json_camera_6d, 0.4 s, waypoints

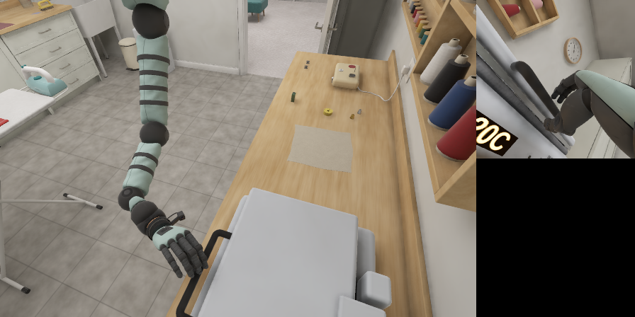R -95 257 575, 58 78 -25, 38 -53 -76, 41, tips 15 19 124, 23 75 125, 5 75 125, -13 75 122, -34 76 109. Base. Camera 1592, -4 -69 -72
{"arm": {"position": [-0.095, 0.257, 0.575], "rotation": [0.725, -0.344, 0.596, 0.377, -0.526, -0.762], "gripper": 0.041, "thumb": [0.015, 0.019, 0.124], "index": [0.023, 0.075, 0.125], "middle": [0.005, 0.075, 0.125], "ring": [-0.013, 0.075, 0.122], "little": [-0.034, 0.076, 0.109]}, "base": [0.000, 0.000, 0.000]}

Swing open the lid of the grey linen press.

{"arm": {"position": [-0.087, 0.264, 0.573], "rotation": [0.726, -0.342, 0.596, 0.379, -0.524, -0.763], "gripper": 0.030, "thumb": [0.015, 0.022, 0.124], "index": [0.023, 0.071, 0.125], "middle": [0.005, 0.071, 0.125], "ring": [-0.013, 0.072, 0.122], "little": [-0.033, 0.072, 0.109]}, "base": [0.000, 0.000, 0.000]}
